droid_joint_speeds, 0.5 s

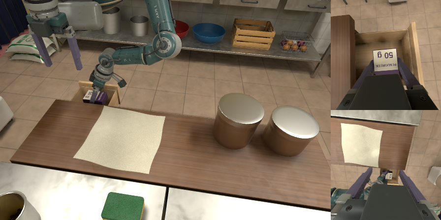R joints 87 6 -78 94 88 -102 88, 295 17 1086, 0 0 -100, 0 -100 0, 80. L joints 33 29 -102 109 25 -51 6, 131 -15 805, 0 -42 -91, -100 -1 0, 63. Torso joints 657. Camera 776 370 1432, -70 -9 -70, -15 99 3

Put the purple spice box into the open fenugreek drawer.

[0.00, 0.00, 0.00, 0.00, 0.00, 0.00, 0.00, 0.00, -0.14, -0.20, -0.05, -0.65, 0.02, 0.42, -0.15, 0.24, 0.000]
